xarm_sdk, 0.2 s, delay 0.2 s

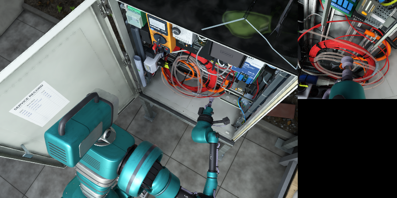R 507 -253 270, 97 21 -11, 4 -63 -78, 40. Camera 86 -318 1347, 24 27 -93, 52 -85 -12
arm.set_servo_cartesian([506.8, -253.0, 270.0, -98.1, -38.1, -73.0])
arm.set_gripper_position(850)

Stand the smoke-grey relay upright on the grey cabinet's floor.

arm.set_servo_cartesian([524.2, -316.5, 264.1, -91.8, -43.1, -93.8])
